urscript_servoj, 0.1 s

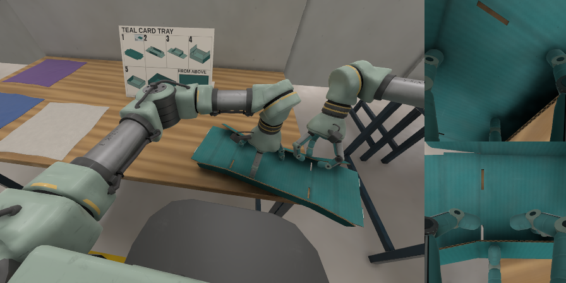R joints 101 40 -109 90 -96 109 144, 450 -226 851, -39 10 -92, 65 73 -20, 47, tips 0 -30 133, 26 15 133, -30 16 134. L joints 83 2 -85 89 -136 116 93, 454 -77 814, 0 0 -100, 70 71 0, 142, tips 0 82 147, 71 -41 146, -71 -41 147. Torso joints 246. Base. Head 10 48. Camera 101 13 1279, 65 12 -75, 18 -98 0
servoj([1.7711, 0.7047, -1.9048, 1.5774, -1.6690, 1.9084, 2.5124]) # right
rq_move(171) # right
set_thumb([0.000, -0.030, 0.133]) # right
set_index([0.026, 0.015, 0.133]) # right
set_middle([-0.030, 0.016, 0.134]) # right
servoj([1.4570, 0.0339, -1.4799, 1.5572, -2.3706, 2.0301, 1.6286]) # left
rq_move(0) # left
set_thumb([0.000, 0.082, 0.147]) # left
set_index([0.071, -0.041, 0.146]) # left
set_middle([-0.071, -0.041, 0.147]) # left
set_torso([0.246])
set_base([0.000, 0.000, 0.0000])
set_head([0.1818, 0.8436])

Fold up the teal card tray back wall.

servoj([1.7577, 0.7025, -1.9114, 1.5735, -1.6645, 1.9098, 2.5069]) # right
rq_move(174) # right
set_middle([-0.027, 0.016, 0.136]) # right
servoj([1.4362, 0.0380, -1.4838, 1.5621, -2.3820, 2.0173, 1.6444]) # left
rq_move(16) # left
set_thumb([0.000, 0.079, 0.148]) # left
set_index([0.066, -0.042, 0.148]) # left
set_middle([-0.068, -0.038, 0.149]) # left
